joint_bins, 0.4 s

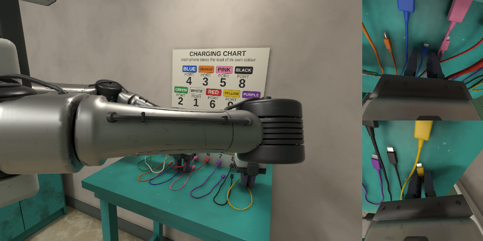R joints 89 41 -109 71 96 -68 -9, 633 -327 14, 4 3 -100, 62 -78 0, 11. L joints 88 -3 -109 67 93 -72 85, 559 -91 14, 4 2 -100, 26 -96 -1, 24. Torso joints 249. Base. Camera 16 -554 383, 73 64 -24, 66 -75 3

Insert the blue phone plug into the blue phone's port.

128 128 128 128 128 128 128 0 128 128 128 128 128 128 128 0 128 128 128 128
